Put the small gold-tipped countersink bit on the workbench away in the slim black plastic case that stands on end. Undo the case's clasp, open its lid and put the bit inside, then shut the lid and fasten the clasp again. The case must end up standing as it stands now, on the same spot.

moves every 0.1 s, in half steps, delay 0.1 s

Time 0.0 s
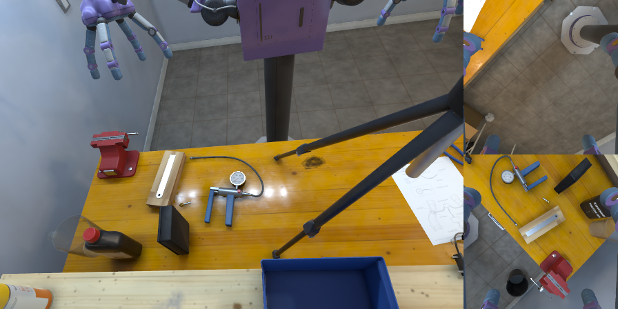C557 R415606399513590459401508487195t500390679i609500679m500609679r391500679 L625621438500600500400500496195t500610679i610500679m500390679r390500679

hold
E510501
E536505
E568510
E595514
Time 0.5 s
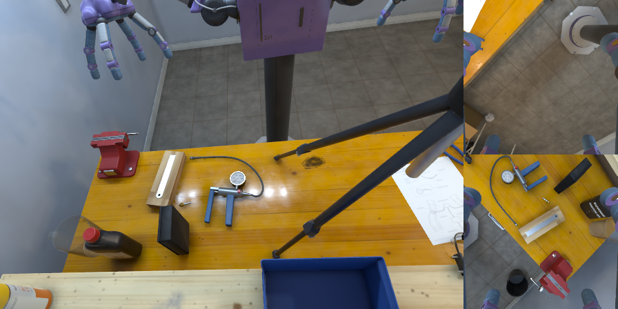C557 R415606399513590459401508487195t500390679i609500679m500609679r391500679 L625621438500600500400500496195t500610679i610500679m500390679r390500679

E604515
E592513
E562509
hold
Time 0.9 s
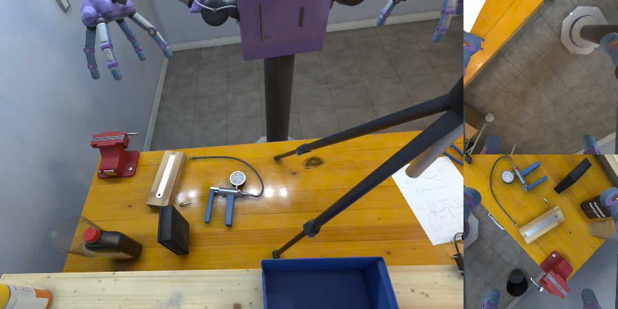C557 R415606399513590459401508487195t500390679i609500679m500609679r391500679 L625622438500600500400500496195t500610679i610500679m500390679r390500679

hold
hold
hold
hold
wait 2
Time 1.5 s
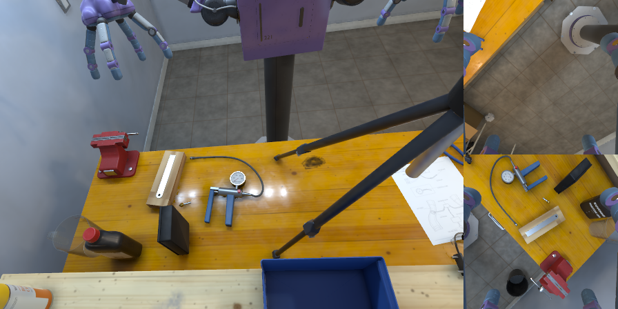C557 R415606399513590459401508487195t500390679i609500679m500609679r391500679 L625621438500600500400500496195t500610679i610500679m500390679r390500679

Ri505500498r495500498
Ri515500494r485500494
Ri526500487r474500487
Ri529500482r471500482
Ri522500484r478500484
Ri513500490r487500490
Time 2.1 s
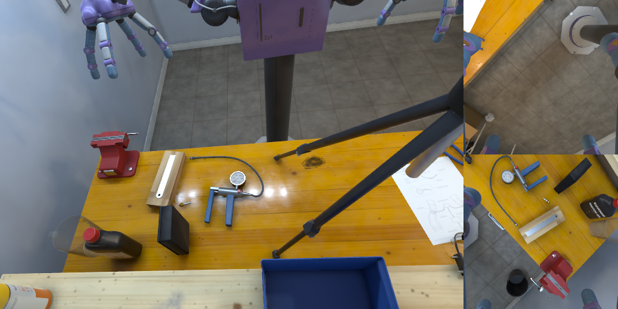C557 R415606399513590459401508487195t500390679i633500668m500609679r367500668 L625621438500600500400500496195t500610679i610500679m500390679r390500679

hold
hold
R501506478496502492500t500503500m500497500 L485500483494490508500t500496500i496500500m500504500r504500500
R502514450491506482500t500512500m500488500 L468500463489480516500t500495500i495500500m500505500r505500500
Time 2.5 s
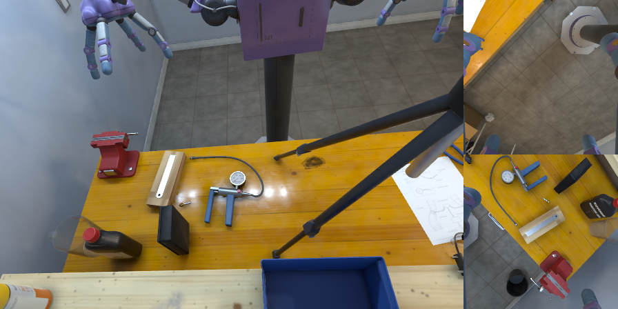C557 R415606399513590459401508487195t500390679i646500657m500609679r354500657 L625621438500600500400500496195t500610679i610500679m500390679r390500679

R503524420487510469500t500512500 L450500440483468527500t500495500i495500500m500505500r505500500
R502530400482512459500t500510500m500489500 L435498425479458537500t500498501i496500501m500504501r504500501
R504536392480514453500t500506500m500489500 L429494419480454543500t500492502i487500503m500513503r513500503
R504540390480516449500t500505500m500489500 L429494417482454545500t500499501i496500501m500504501r504500501
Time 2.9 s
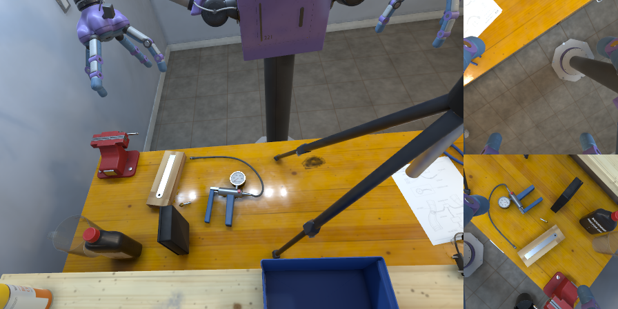C557 R416610383528582450404528492174t500403679i646500657m500597679r354500657 L614621426483598487405481475189t500604679i604500679m500396679r396500679

R504542396482518447500t500505500m500489500 L431494419484454547500t500495501i491500502m500509502r509500502
R504546402484518445500t500507500m500489500 L433496423488454549500t500504498i507500498m500493498r493500498
R504548410486518445500t500508500m500489500 L437494427490454550500
R503548418486518443500t500508500m500489500 L441496428492454550500
